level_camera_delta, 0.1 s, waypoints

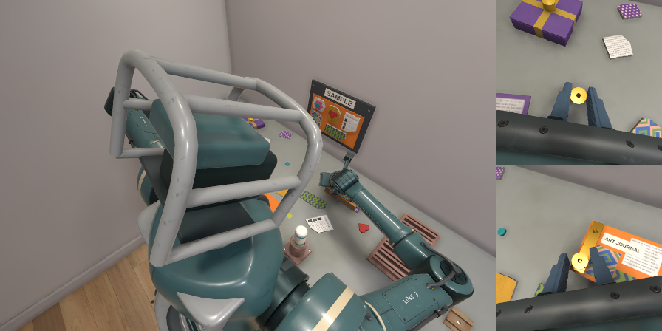R 282 718 571, 13 77 62, 98 0 -21, 32. L -95 746 849, 56 72 41, 57 2 -82, 23. Base. Camera 774, -3 73 68, 100 4 0

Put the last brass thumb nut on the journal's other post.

R500499500500500500500 L513489494499498501498 B500500500
